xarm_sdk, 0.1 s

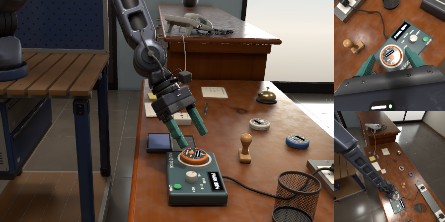R 667 599 838, 38 50 -78, 79 -61 0, 84. Camera 1463 494 1209, -93 4 -36, 4 100 3
arm.set_servo_cartesian([667.1, 599.2, 838.1, -179.8, -38.8, 52.3])
arm.set_gripper_position(646)

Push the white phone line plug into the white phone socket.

arm.set_servo_cartesian([662.7, 594.1, 858.9, -179.7, -38.7, 52.2])
